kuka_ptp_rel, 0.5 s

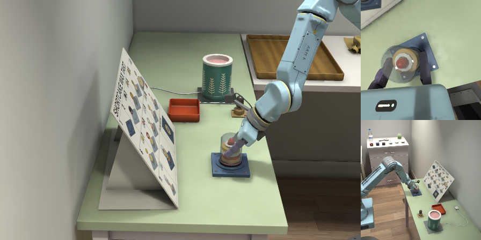R joints -7 45 24 108 88 -42 136, 629 178 62, 61 -12 -78, -21 -98 -2, 59. Torso joints 490. Camera 753 1462 782, 1 -89 -46, -100 -2 1

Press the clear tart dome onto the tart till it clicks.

PTP_REL {A1 0.22, A2 -1.94, A3 0.13, A4 0.66, A5 0.52, A6 0.61, A7 -0.63}
GRIP(52.7)
SET_torso({t1 1.1})
